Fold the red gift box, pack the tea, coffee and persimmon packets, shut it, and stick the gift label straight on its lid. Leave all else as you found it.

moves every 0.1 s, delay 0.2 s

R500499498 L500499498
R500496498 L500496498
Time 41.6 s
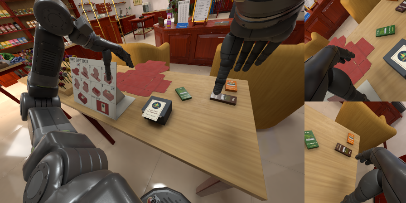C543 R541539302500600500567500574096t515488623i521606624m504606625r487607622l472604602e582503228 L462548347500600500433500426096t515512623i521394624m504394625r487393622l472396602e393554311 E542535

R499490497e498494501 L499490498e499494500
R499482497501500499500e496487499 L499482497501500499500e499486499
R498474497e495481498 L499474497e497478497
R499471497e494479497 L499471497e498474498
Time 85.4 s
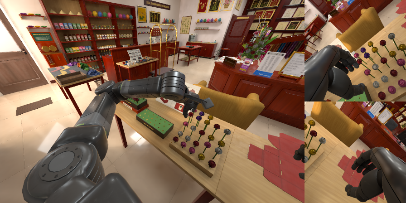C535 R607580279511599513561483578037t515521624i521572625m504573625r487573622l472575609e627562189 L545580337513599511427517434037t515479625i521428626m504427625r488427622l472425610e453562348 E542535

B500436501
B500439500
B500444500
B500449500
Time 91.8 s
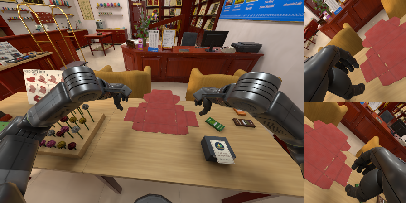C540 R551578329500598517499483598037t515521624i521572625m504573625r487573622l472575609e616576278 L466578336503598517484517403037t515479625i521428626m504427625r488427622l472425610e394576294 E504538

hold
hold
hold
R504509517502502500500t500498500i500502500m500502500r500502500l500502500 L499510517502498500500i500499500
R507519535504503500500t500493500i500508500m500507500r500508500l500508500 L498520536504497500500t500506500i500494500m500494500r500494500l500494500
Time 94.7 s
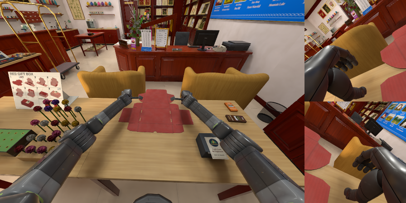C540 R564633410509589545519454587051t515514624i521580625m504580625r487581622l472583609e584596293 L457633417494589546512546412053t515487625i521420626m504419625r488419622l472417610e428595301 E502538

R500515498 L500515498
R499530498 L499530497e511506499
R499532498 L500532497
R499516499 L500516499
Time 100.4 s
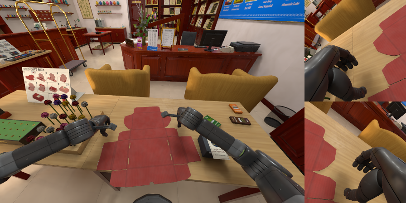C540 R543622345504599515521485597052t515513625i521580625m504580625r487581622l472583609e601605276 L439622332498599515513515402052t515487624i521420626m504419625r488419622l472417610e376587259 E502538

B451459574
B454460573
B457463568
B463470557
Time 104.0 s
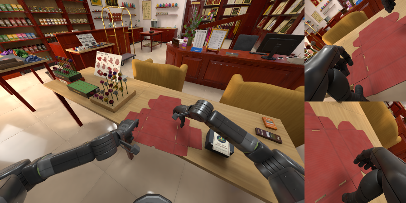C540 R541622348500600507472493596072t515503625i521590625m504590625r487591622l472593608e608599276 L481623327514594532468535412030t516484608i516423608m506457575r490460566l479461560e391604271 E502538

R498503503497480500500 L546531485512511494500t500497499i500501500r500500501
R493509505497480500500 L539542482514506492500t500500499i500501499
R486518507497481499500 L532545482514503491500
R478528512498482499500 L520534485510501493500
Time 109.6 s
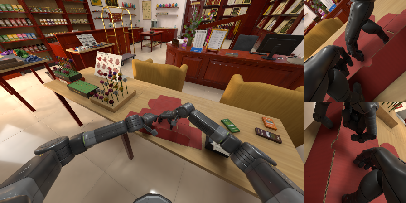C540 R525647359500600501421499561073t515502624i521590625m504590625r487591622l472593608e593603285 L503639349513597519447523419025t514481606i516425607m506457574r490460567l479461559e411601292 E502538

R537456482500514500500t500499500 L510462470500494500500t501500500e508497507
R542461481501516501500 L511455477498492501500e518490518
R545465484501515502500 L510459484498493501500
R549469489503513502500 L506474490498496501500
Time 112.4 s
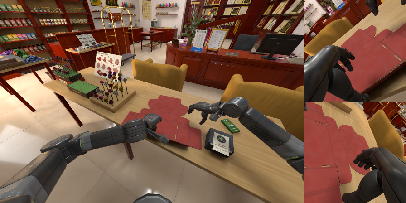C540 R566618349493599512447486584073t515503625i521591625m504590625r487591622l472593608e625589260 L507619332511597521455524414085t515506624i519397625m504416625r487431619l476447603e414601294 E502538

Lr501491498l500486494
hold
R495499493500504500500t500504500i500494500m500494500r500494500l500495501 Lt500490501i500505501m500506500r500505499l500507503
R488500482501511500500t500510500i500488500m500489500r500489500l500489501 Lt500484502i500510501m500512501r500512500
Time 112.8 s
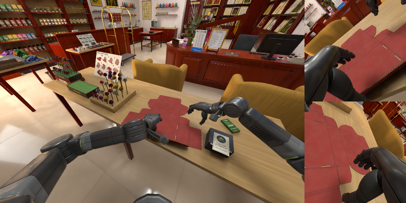C540 R566618349493599512447486584073t515503625i521591625m504590625r487591622l472593608e625589260 L507619332511597521455524414096t515512623i521395625m504394625r488395622l472401605e414601294 E502538

R482501472501517500500t500510500i500487500m500488500r500488500l500488501 L494500499500501496500t500484501i500511500m500513500r500512500l500510504
R479502469501520501500t500510500i500488500m500488500r500488500l500488500 L486503499499503490500t500487500m500512500r500513500l501510502
R477501469502520502500t500510500i500489500m500488500r500488500l500489500 L478506500498504484500t500488500i500507499m500512500r500512500l500512500
R474502471503520503500t500509500i500495500m500495500r500495500l500496500 L476507500498505482500t500487500i500511500m500512500r500512500l500508499
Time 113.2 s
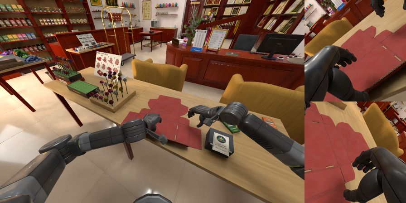C540 R562619342494599514461485591052t515512625i521578625m504579625r487580622l472581609e625590257 L506619331514597521455525414074t515496625i521408626m504406625r488406621l472411609e413601293 E502538

R469502474504518506500t500509500i500495500m500496500r500495500l500496500 L476507500498505482500t500488500i500512500m500512500r500512500
R462504478505515510500t500507498i500495499m500497499 L478507501498505482500t500490500i500512500m500512500r500512500l500506499
R456506482506513513500t500501500i500498500m500498500l500498500e473536504 L480510503498504484500t500492500i500512500m500512500r500511500l500505500
R452507485507511514500t500505499i500498500m500499500 L485517505498503487500t500498500i500507500m500505500r500505500l500505500
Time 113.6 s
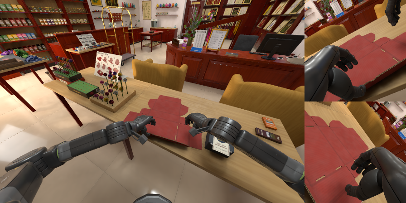C540 R552619332493598520486479597032t515523625i521570625m504571625r487571622l472573609e623597255 L499622332537591516456533416046t515481624i521420625m504421625r488422621l473422609e398602281 E502538

R452506487508510515500t501513497i500495499m500497499 L492522507499502491500t500498500i500505500m500504500r500503500l500503500
R452507487508509515500t500502500i500499500m500499500 L498524508t500498500
R456510489508508515500t500496501i500502500m500501500 L502524509t500491498i500505499m500504499
R462515493507507513500i500504501m500502501e466532485 L504525508t500498500i500502500m500501500
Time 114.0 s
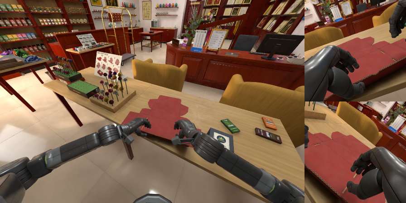C540 R533622327478592532506469595019t516532623i521565625m504567625r487569622l472571609e611612256 L494629334552585512459538417032t515477625i521429625m504430625r488430621l473428609e389601272 E502538

R475521498505506509500e478521485 L503520507t500501500
R489525504503503504500 L501511504
R500526509 Lm500499500
R505527510
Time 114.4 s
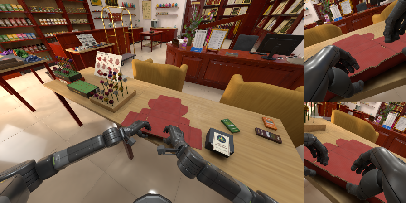C540 R519628325468585542520463591028t515525624i521569625m504569625r487569622l472571609e597625251 L495637337552584512459538417027t515474624i521431625m504432625r488430621l473429609e392605271 E502538

R505522508
hold
hold
R500499500
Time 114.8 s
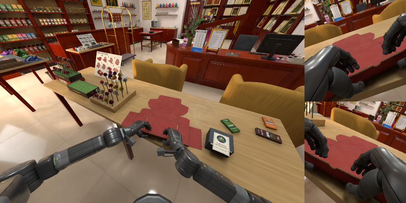C540 R520638328468585542520462590029t515525624i521569625m504569625r487569622l472571609e598626247 L495638337552584513459538417029t515475624i521431625m504431625r488430621l473429609e392605271 E502538

hold
hold
hold
R500499501
L501499501
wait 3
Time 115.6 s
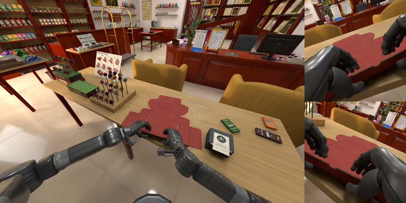C540 R520638329468585542520462590029t515525624i521569625m504569625r487569622l472571609e598626247 L495638337552584513459538417029t515475624i521431625m504431625r488430621l473429609e392605271 E502538

Rt500503500i500497500m500497500r500497500l500497500 Lt500498500i500503500m500503500r500502500l500503500
Rt500505500i500495500m500495500r500495500l500495500 Lt500496500i500505500m500505500r500505500l500505500
Rt500505500i500495500m500495500r500495500l500495500 Lt500496500i500505500m500505500l500505500
Rt500505500i500495500m500495500r500495500l500495500 Lt500496500i500505500m500505500r500505500l500505500
Rt500504500i500495500m500495500r500495500l500494500 Lt500496500i500505500m500505500r500505500l500505500
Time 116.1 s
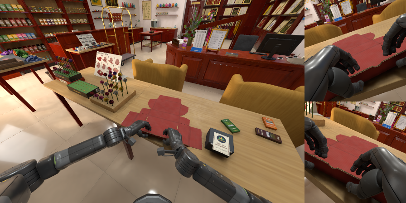C540 R520638329468585542520462590022t515528624i521565626m504566625r487566622l472568609e598626247 L495638338552584513459538417023t515472624i521435626m504434625r488434621l472432609e392605272 E502538

Rt500504500i500494500m500495500r500495500l500494500 Li500506500m500505500r500505500l500505500
Rt500504500i500494500m500495500r500495500l500494500 Lt500496500i500506500m500505500r500505500l500505500
Rt500504500i500494500m500495500r500495500l500494500 Lt500496500i500506500m500505500r500505500l500505500
Rt500505500i500494500m500494500r500495500l500494500 Lt500496500i500506500m500505500r500505500l500505500
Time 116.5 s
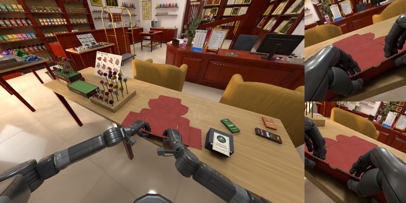C540 R520638329468585542520462590011t515533624i521559626m504560626r487560622l472561609e598626247 L495638338552584513459538417013t515468624i521441626m504440625r488440622l472438609e392605272 E502538

Rt500505500i500494500m500494500r500494500l500495500 Lt500496500i500506500m500506500r500505500l500505500
Rt500505500m500495500r500495500 Lt499496500m500505500r500505500l500505500
Rt500509497i499495498m500499499r500494500l500495500 Lt499496500i500502499r500504500
Rt502521491i499489495m500497497 Lt500494498i500506498m500502499r500506500l500505500
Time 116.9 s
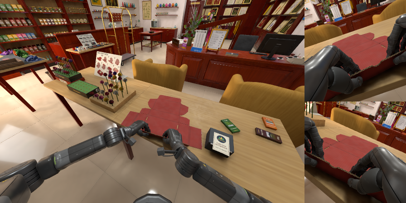C540 R520638329468585542520462590001t515537625i521553626m504553626r487553622l472554610e598626247 L495638338552584513459538417002t516464624i521447626m504447626r488446622l472445609e392605272 E502538

Rt504532483i498483491m500494495 Lt502482493i499512495m501504497
Rr501494497 Lt504470485i498518492m501508495l501503500
Rt504532484i497481491m501492497l500499500 Lt504467483i498519491r500504498
R501499502m501493497r502493497 Lt504467483i498519491m500508496r501505497
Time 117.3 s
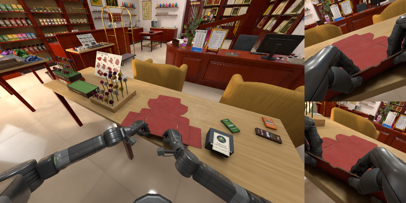C540 R520638329468585542520462590000t516539624i523552626m504551624r487550623l472550610e598626247 L495638338552584513459538417000t515463624i521449626m504450625r488451622l472450609e392605272 E502538

R505498508500497500500t503531484r502494497 L504499504500497500500t503468484i497521490
R509497516500493500500 L507498509500493500500
R512498521500491500500 L510499512499491500500r501504498
R513499522500491500500 L510499513500491500500
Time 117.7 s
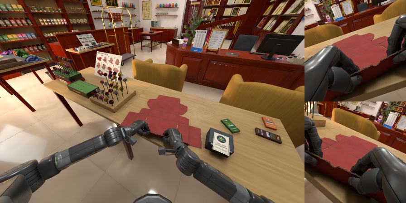C540 R521638331467585542518462591000t516539624i522552626m504551624r488549622l472549610e599625248 L496637339552584514461538416000t516461624i520448626m503450624r488452621l473451609e393606272 E502538

R512499522500491500500e519479514 L510500513500491500500e519514504
R512498522500491500500 L510499513500491500500
R512498523500491500500 L510499513500491501500
R511499523500491500500 L510500513500491501500
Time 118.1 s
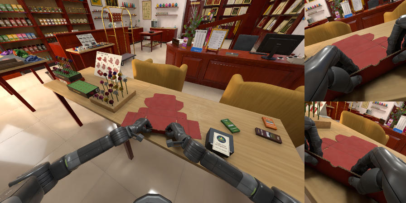C540 R525637339462585537506462592000t516540624i522552626m504551624r488548622l472549610e606618252 L499637344550584520472538412000t516461624i520448626m503450625r488452621l473451609e400612272 E502538

R511499523500491500500 L510500513500491500500
R511499522500492500500 L510500513500491500500
R511500523500492500500i497480490m501494497 L511501514500491500500
R510500522500492500500 L510502514500491500500
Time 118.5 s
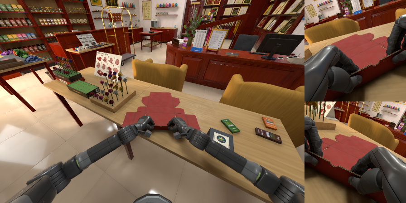C540 R529637348457585532494462592000t516540624i522552626m504551624r488548622l472549610e611610258 L503637349547584525482537409000t516461624i520448626m503450625r488452621l473451609e408617274 E502538

R507500515500494500500 L507502509500494500500
R503500507
hold
hold
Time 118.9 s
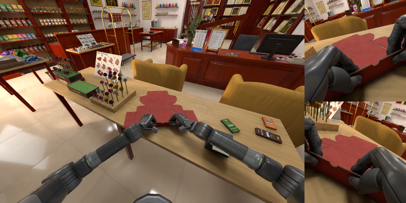C540 R533637355454584528486462592000t517540624i522552626m505551624r488548622l472549610e614602264 L507637354545584530491537408000t516460624i520448626m503450625r488452621l473451609e417621275 E502538

Rt501524490i497484493m500496498r500497498 Lt502476490i499517493m501505498r500503499
Rt500508497i499495498m500499499r500499499 L499502500500500501500t500492497i500506498m501502499r500501500
Rt500499500i501500500m500501500r500501500l500501500 Lt500501500i499500500m500499500r500499500
Rt500499500i501501500m500501500l500502500 Lt499501500i497499500r500498500l500498500
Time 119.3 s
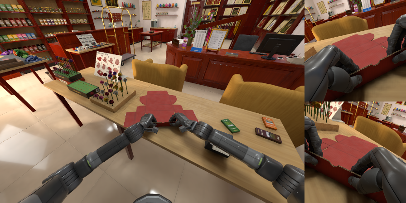C540 R533637355454584528486462591000t516539624i521552626m505551624r488548621l472549610e615602264 L507637354544584530492537408000t516461624i523448626m503450625r488452622l473451609e417621275 E502538

Rt500499500i500502500m500502500r500502500l500503500 Lt499501500i499497501m499498500r500498500l500497500
Rt500499500i500503500m500503500r500503500l500503500 Lt499502500i499498500m500497500r500497500l500496500
Rt500495499i500508499m500507500r500508500l500507500 Lt499505499i499492499m500493500r500493500l500493500
Rt499488500i500513500m500512501r500516501l499517500 Lt499512500i500485499m500488500r500485500l500484500
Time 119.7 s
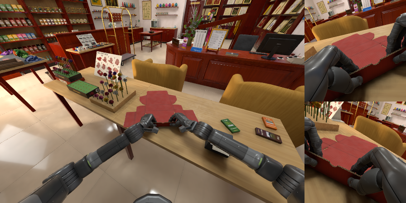C540 R533638355454585528486462592002t517537624i522555626m505553624r488550621l472551610e614602264 L506638354544585530491537408001t516463624i520446627m503448625r488450622l473449609e417621275 E502538

Rt499485500i499513500m500513501r500518501l500516500 Lt499514500i501482497m500485500r500482500
Rt499490501i499509500m499511501r500513500l500510500 Lt500509500i501488499m501488500
Rt499497500l501507500 Lt500503500i501496500l500492500
Ll500495500
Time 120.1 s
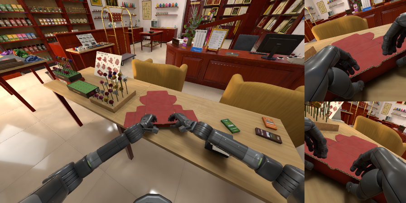C540 R533638355454585528486462592027t516524624i522568626m505566625r488567622l472567610e614602264 L507638354544585530491537408028t515475624i520431625m503434625r488434622l473434609e417621275 E502538

Lm500500501
hold
R499497498
R500487494
R501476489
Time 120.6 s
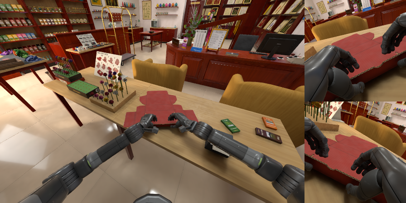C540 R533638355454585528486462592031t515523624i521570625m504570626r488571622l473572610e614602264 L507638354544585530491537408032t515477624i521430625m504430626r488430622l473428609e417621275 E502538

R502469486
R504469487500499499500
R514474499499496494500
R526481513498493488500e515457514
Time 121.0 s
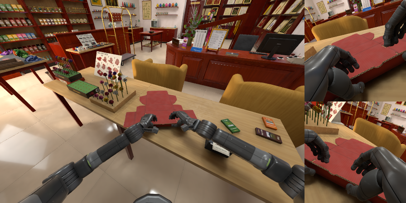C540 R533629351454585528486462592031t515523624i521570625m504570626r488571622l473572610e617599263 L507638354544585530491537408032t515477624i521430625m504430626r488430622l473428609e417621275 E502538

R536487524498491484500e512454517
R538489527498491483500 L502499500
R538490528498491483500 L513499499500499505500
R537491528498491483500 L525498499500498510500
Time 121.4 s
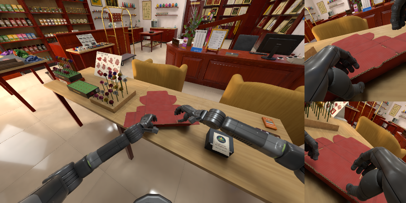C540 R544623356466592522471468590031t515523624i521570625m504570626r488571622l473572610e622586266 L507638354544585530491537408032t515477624i521430625m504430626r488430622l473428609e417621275 E502538

R535492528498489484500 L533497499499498513500
R532493530498487486500 L534498499499498514500e541495522
R524493532499485489500 L534498500499498514500e543492522
R515495532499483493500 L533498500499498514500e544491519
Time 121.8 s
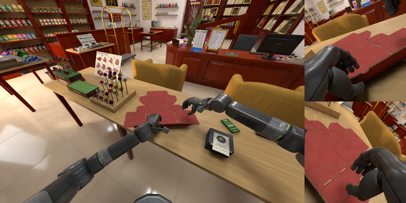C540 R560620367485598516454479586031t515523624i521570625m504570626r488571622l473572610e622576273 L516638354532590530488535407032t515477624i521430625m504430626r488430622l473428609e427622279 E502538

R509495532500481496500 L534497499499498514500e547490517
R507496531500481498500 L533498499499498513500e546487515
R505496529500482499500 L531498499499498512500e540482516
R504496526500484499500 L527498499500498511500e534476518
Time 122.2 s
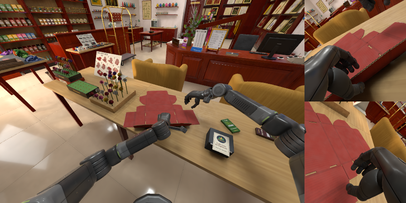C540 R567618380490599511433485573031t515523624i521570625m504570626r488571622l473572610e614574283 L529638354513595529485531406032t515477624i521430625m504430626r488430622l473428609e444618286 E502538

R503498520500487499500 L521498499500498509500e527477516
L511498499500499505500e516486510
R500499502
hold
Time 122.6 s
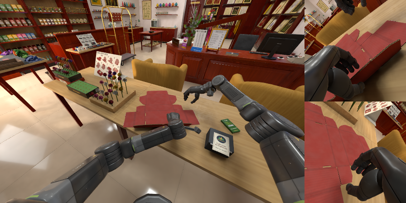C540 R568618389488599508420485558031t515524624i521570625m504570626r488571622l473572610e597573295 L538638354499596529483529406032t515477624i521430625m504430626r488430622l473428609e457610292 E502538

hold
hold
R500499499
hold
R499498498 L498500499
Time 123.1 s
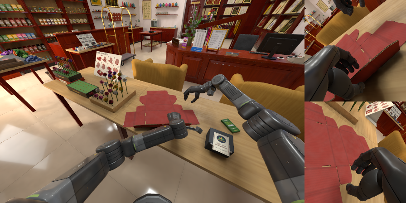C540 R568618389488599509420486558031t515524624i521570625m504570626r488571622l473572610e596572297 L538637353499596529483528406032t515477624i521430625m504430626r488430622l473428609e459609293 E502538

hold
L498499499
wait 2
R499499498
R499499497 L499499498 B501499501
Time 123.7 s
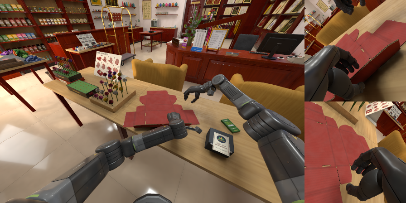C540 R569618389489599508420486558031t515524624i521570625m504570626r488571622l473572610e596572297 L538638353499596529483528406032t515477624i521430625m504430626r488430622l473428609e458609293 E502538

R500498496 L499499497 B501498502
R500498495 L500499496500501500500 B502497503
R501499494500501500500 L500499495 B503497504
R500499492 L499499494500501500500 B504496505
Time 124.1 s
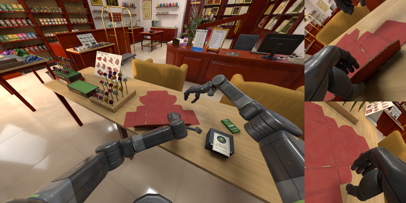C540 R569618389489599508420486558031t515524624i521570625m504570626r488571622l473572610e597572296 L538638353499596529483528406032t515477624i521430625m504430626r488430622l473428609e458609293 E502538

R500499492500502500500 L498499493500501500500 B505495506
R500498490 L499499492500502500500 B505494507
R502499489500502500500 L500499491500502500500 B506493508
R502498487500502500500 L500498490500502500500 B507492509
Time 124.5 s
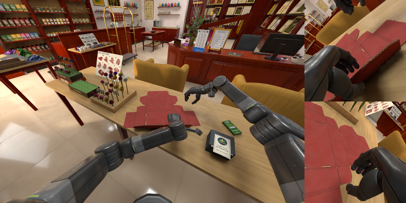C540 R569618386489599509421486560031t515524624i521570625m504570626r488571622l473572610e601573293 L538638351499596529481528406032t515477624i521430625m504430626r488430622l473428609e457610292 E502538

R502498486500502500500 L499498489500502500500 B508491510
R502499485500502500500 L499499488500502500500 B508491511
R501499485500502500500 L498499488500502500500 B508490512
R501498483500503500500 L498499486500503500500 B509489513
